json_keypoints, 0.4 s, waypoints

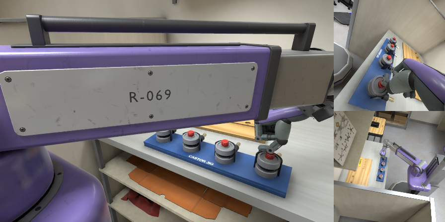R 497 -247 72, -1 0 -100, 20 98 0, 0, tips 32 58 107, 17 33 75, 5 29 75, -8 26 69, -19 29 65. Base. Camera 28 -292 365, 75 54 -39, 57 -82 -7
{"arm": {"points": [498.1, -247.0, 192.4, 495.5, -256.9, 72.4, 499.5, -237.3, 72.4], "thumb": [31.6, 57.7, 107.0], "index": [17.5, 32.6, 75.0], "middle": [5.3, 28.9, 74.5], "ring": [-7.9, 25.9, 68.8], "little": [-19.1, 28.7, 64.6]}, "base": [0.0, 0.0, 0.000]}

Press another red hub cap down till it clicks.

{"arm": {"points": [498.0, -237.9, 205.7, 496.0, -247.8, 85.7, 499.6, -228.1, 85.7], "thumb": [34.0, 60.4, 102.6], "index": [17.9, 33.1, 75.7], "middle": [5.4, 28.8, 74.9], "ring": [-8.3, 25.9, 69.2], "little": [-18.7, 28.9, 64.7]}, "base": [-0.1, 0.0, 0.000]}
